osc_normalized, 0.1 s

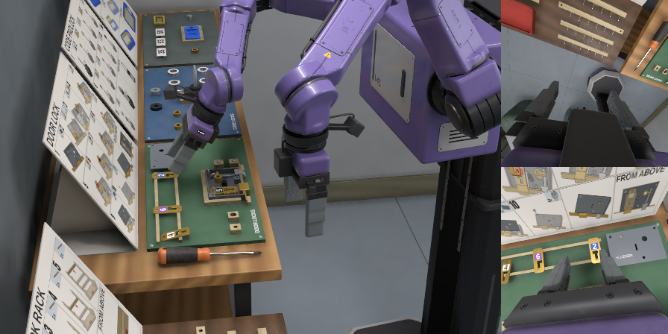R 563 -147 62, 53 -9 -84, -16 -99 1, 55. L 447 380 243, 0 0 -100, 0 -100 0, 94. Base. Camera 818 1435 993, -22 -83 -51, -96 27 -1

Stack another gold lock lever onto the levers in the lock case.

[0.045, -0.045, -0.020, 0.000, 0.000, 0.000, -0.16, 0.000, 0.000, 0.000, 0.000, 0.000, 0.000, -1.00, 0.000, 0.000, 0.000]
